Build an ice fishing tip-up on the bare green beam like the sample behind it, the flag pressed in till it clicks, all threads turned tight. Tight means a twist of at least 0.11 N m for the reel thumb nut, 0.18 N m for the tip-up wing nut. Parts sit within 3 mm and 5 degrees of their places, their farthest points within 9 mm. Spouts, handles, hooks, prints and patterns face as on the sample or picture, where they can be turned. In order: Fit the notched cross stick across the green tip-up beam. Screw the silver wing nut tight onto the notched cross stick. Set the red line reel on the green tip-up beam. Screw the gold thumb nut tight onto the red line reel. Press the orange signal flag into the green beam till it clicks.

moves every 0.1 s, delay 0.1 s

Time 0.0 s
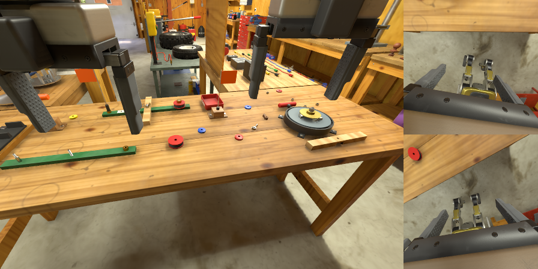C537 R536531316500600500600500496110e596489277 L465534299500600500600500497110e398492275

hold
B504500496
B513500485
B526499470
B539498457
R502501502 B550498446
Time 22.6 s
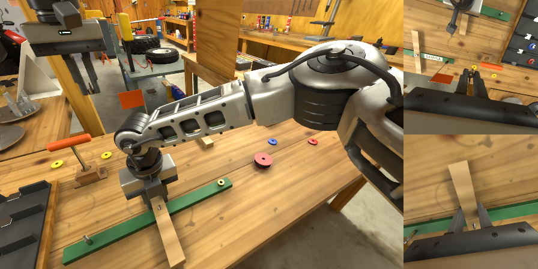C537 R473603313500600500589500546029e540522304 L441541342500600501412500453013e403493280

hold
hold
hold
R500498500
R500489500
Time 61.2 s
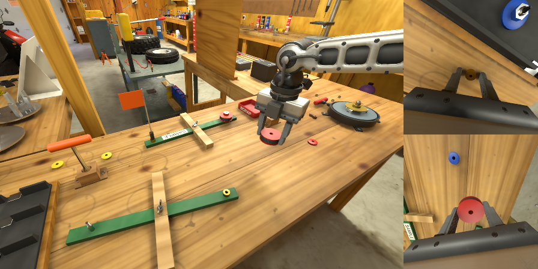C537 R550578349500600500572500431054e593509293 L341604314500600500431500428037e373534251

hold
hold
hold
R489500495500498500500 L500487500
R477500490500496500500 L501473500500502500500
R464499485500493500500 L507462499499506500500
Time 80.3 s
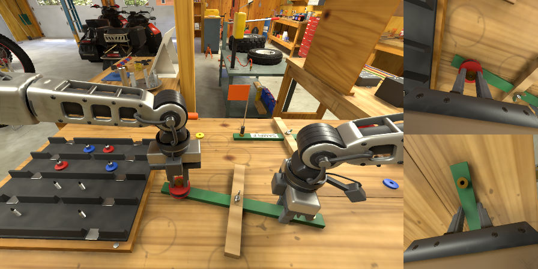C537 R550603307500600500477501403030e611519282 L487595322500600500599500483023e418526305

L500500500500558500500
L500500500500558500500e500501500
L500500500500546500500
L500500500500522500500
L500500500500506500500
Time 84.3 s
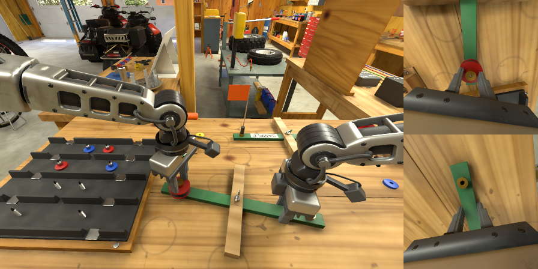C537 R550603307500600500477501403030e611519282 L487595322500600500463500407034e420518304

L500499500500478500500
L500500500500494500483
L500500500
hold
hold
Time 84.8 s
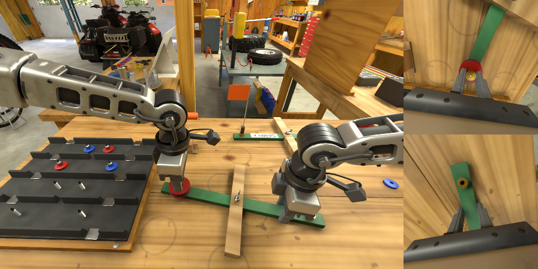C537 R550603307500600501477501403030e611518281 L487595322500600500493500400023e421516304

L500500500500514500500
L500500500500537500500
L500500500500553500500
L500500500500558500500
L500500500500559500500
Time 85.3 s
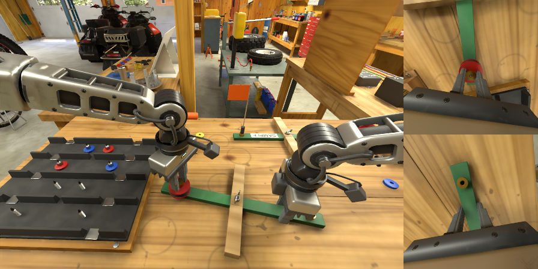C537 R550603307500600500477501403030e611518281 L487595322500600500439500421023e420518304

L500500500500559500500e498502500
L500500500500559500500
L500500500501559500500
L500500500501558500500
L500500500500558500500
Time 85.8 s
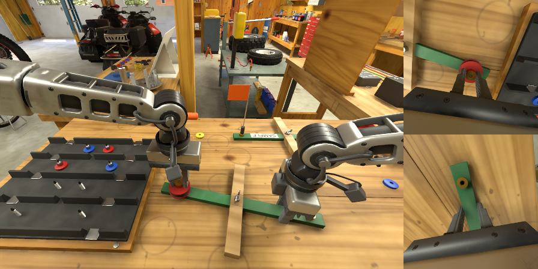C537 R550603307500600500477501403030e611519282 L487595322500600500402500520023e419521304

L500500500500559500500e499501500
L500500500500559500500
L500500500500559500500
L500500500500559500500
L500500500500559500500
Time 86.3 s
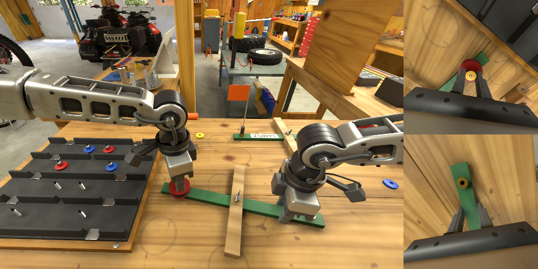C537 R550603307500600500477501403030e611519282 L487595322500600500475500597023e419523304

L500500500500559500500e499501500
L500501500500558500500
L500501500501558500500
L500501500500559500500
L500501500500559500500
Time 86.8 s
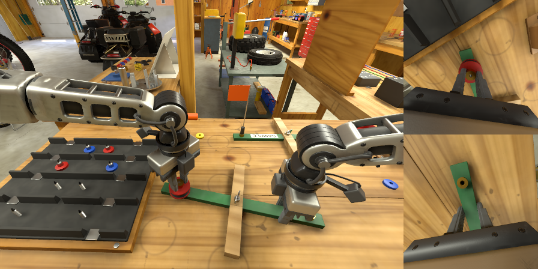C537 R550604307500600500477501403030e611519282 L487595322500600500582500557023e418526305

L500501500500559500500e500502500
L500501500500559500500
L500501500500559500500
L500501500500559500500e499501500
L500501500500559500500
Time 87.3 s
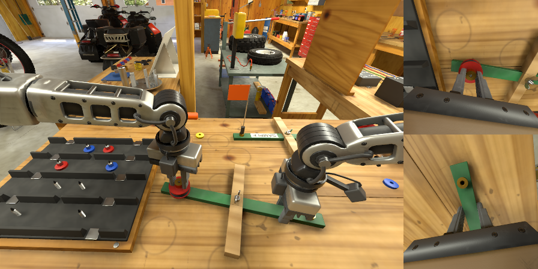C537 R550603307500600500477501403030e611519282 L487595322500600500587500452023e418526305

L500501500500559500500
L500501500500545500500
L500501500500521500500
L500501500500506500500
hold
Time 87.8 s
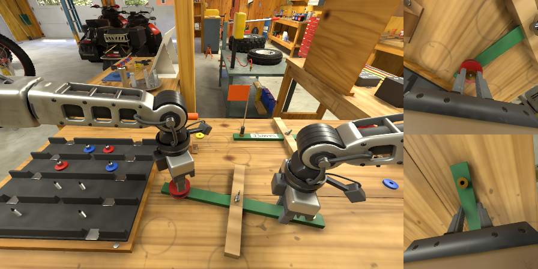C537 R550603307500600500477501403030e611519282 L487595322500600500542500409023e418528305

hold
L500501500500499500511
hold
L500500500
hold
L500499500500486500500
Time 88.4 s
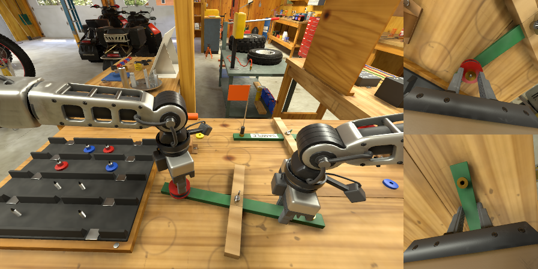C537 R550603307500600500477501403030e611519282 L487596322500600500541500409034e418528305

L500499500500463500500e501497500
L500500500500447500500
L500500500500442500500
L500500500500441500500e501497500
L500500500500441500500
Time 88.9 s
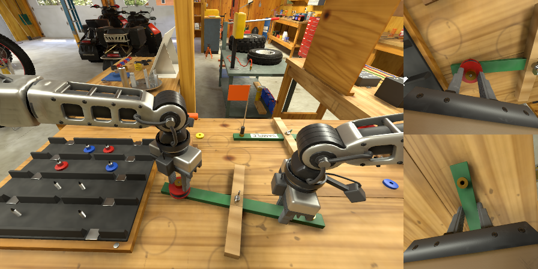C537 R550603307500600500477501403030e611519282 L487595322500600500590500457034e418527305

L500500500500442500500
L500500500500442499500e499496499
L500500500500441499500
L500500500500441500500
L500500500500441500500
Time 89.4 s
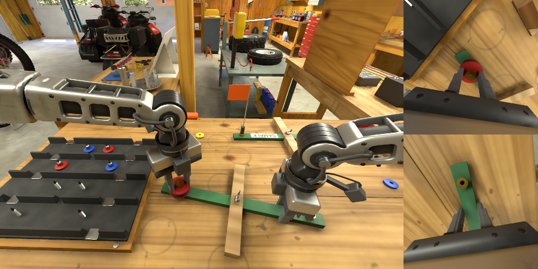C537 R550603307500600500477501403030e611518282 L487595322501600500579499561034e418525304

L500500500500441500500e502495500
L500500500499441500500
L500499500500442500500
L500500500500442500500
L500500500500441500500e502495500
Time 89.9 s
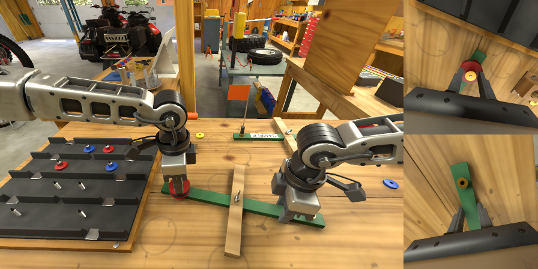C537 R550603307500600500477501403030e611519282 L486595322500600500480500598034e418523304

L500500500500441500500
L500500500500441500500
L500500500500441500500
L500500500500442500500e501493499
L500500500500442500500
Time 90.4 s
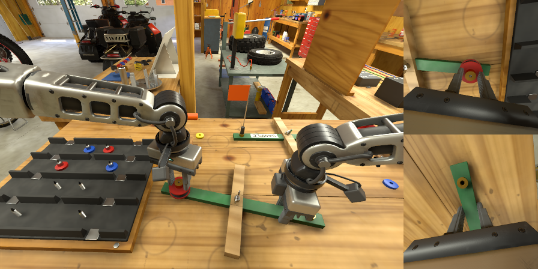C537 R550603307500600500477501403030e611519282 L487595322500600500403500525034e419522304

L500499500500441500500
L500499500500441500500
L500500500500441500500
L500500500500441500500e502492499
L500500500500441500500
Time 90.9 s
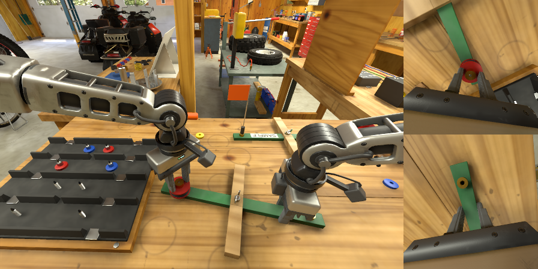C537 R550603307500600500477501403030e611519282 L487595322500600500434500425034e420519304

L500500500500455500500
L500500500500479500500
L500500500500494500483
hold
hold
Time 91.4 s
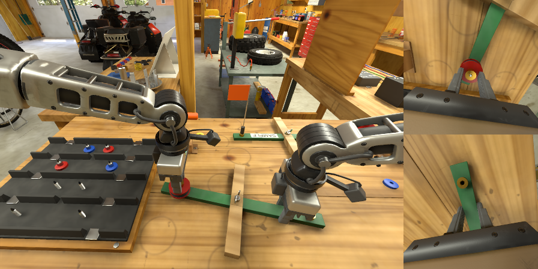C537 R550603307500600500477501403030e611519282 L487595322500600500493500400023e421516304

hold
L500500500500514500500
L500500500500537500500
L500500500500553500500
L500500500500558500500
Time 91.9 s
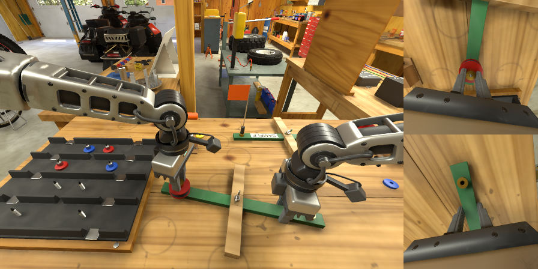C537 R550603307500600500477501403030e611519282 L487595322500600500457500410022e420517304

L500500500500559500500e498503500
L500500500500559500500
L500500500500559500500
L500500500500559500500
L500500500500558500500
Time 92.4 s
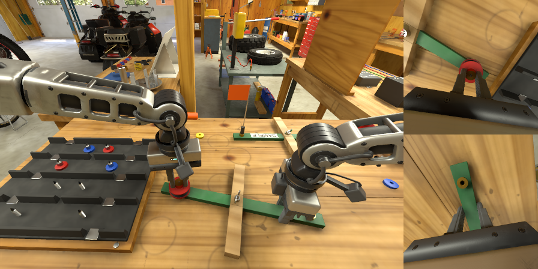C537 R550603307500600500477500403030e611519282 L487595322500600500400500498022e419520304

L500500500500558500500e499502500
L500501500500559500500
L500501500500559500500
L500501500500559500500
L500501500501559500500e499501500
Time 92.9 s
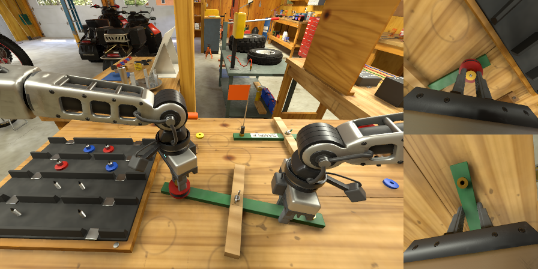C537 R550603307500600500477501403030e611518282 L487595322500600500454500589022e419523304

L500501500501559500500
L500501500500559500500
L500501500500559500500
L500501500500558500500
L500501500500558500500e499501500
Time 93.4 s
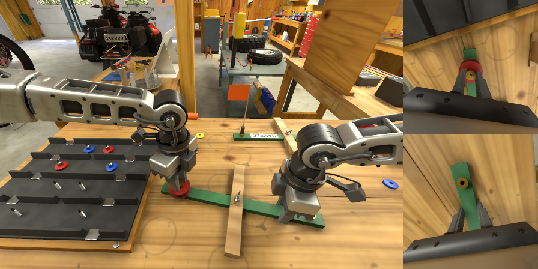C537 R550603307501600501477501403030e611519282 L487595322500600500559500581022e418525304

L500501500500559500500
L500501500500559500500
L500501500500559500500
L500501500500559500500
L500501500500559500500e500501500
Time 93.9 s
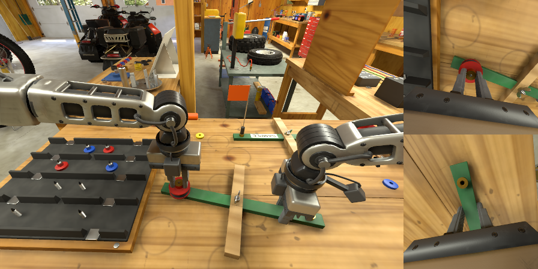C537 R550604307500600500477501403030e611519282 L487595322500600500596500472022e418527305

L500501500500559500500
L500501500500559499500
L500501500500545499500
L500501500500522500500
hold
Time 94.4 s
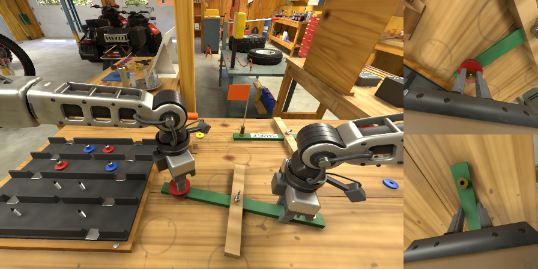C537 R550603307500600500477501403030e611519282 L487595322500600500543500410022e418528305

hold
L500501500500499500512
hold
hold
hold
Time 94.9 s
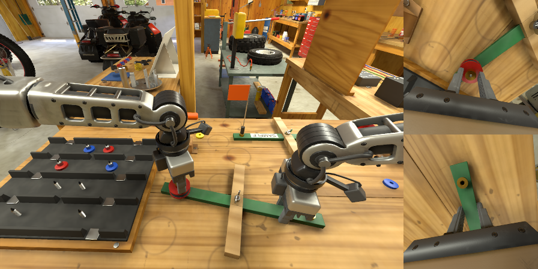C537 R550603307500600500477500403030e611519282 L487595322500600500541500409034e418528305

L500499500500496500500
L500499500500476500500e501496500
L500500500500454500500
L500500500500444500500
L500500500500443500500
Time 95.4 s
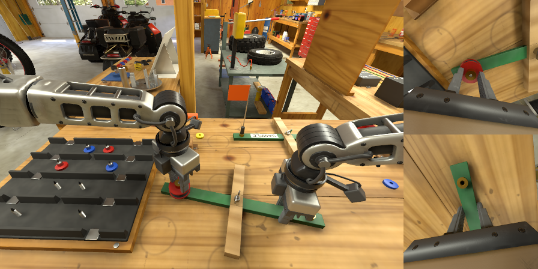C537 R550603307500600500477501403030e611519282 L487595322500600500578500437034e418527305

L500500500500443500500e502495500
L500500500500442500500
L500500500500442500500
L500500500500443500500
L500500500500443500500
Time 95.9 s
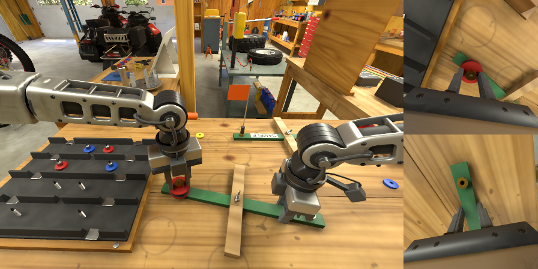C537 R550603307500600500477501403030e611519282 L487595322500600500587500549034e418525304

L500499500500442500500e501496500
L500499500500442500500
L500500500500442500500
L500501500500443499500e500495499
L500500500500443500500
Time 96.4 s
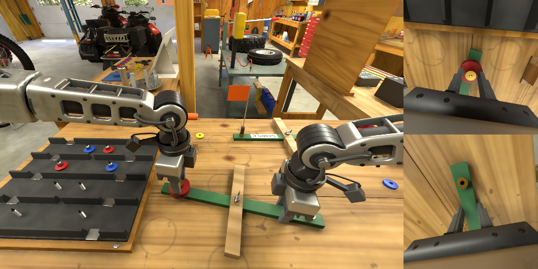C537 R550604307500600500477500403030e611519282 L487595322500600500507500600034e418525304

L500499500500442500500
L500500500500442500500
L500500500500443500500
L500500500500443500500
L500500500500442500500e503495500
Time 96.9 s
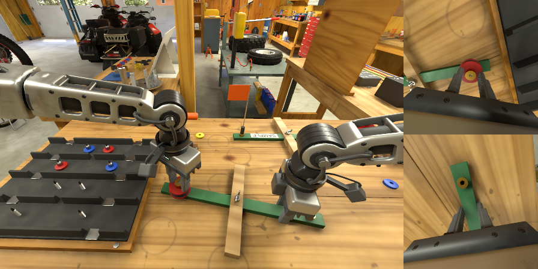C537 R550603307500600500477500403030e611519282 L487595322500600500415500553034e419522304

L500500500500442500500
L500500500500443500500
L500500500500443500500e503494500
L500500500500442500500
L500499500500446500500
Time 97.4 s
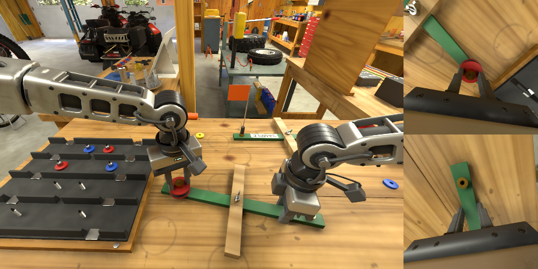C537 R550603307500600500477501403030e611519282 L487595322500600500414500449034e420520304

L500500500500467500500
L500500500500488500483
hold
hold
hold
L500500500500504500500
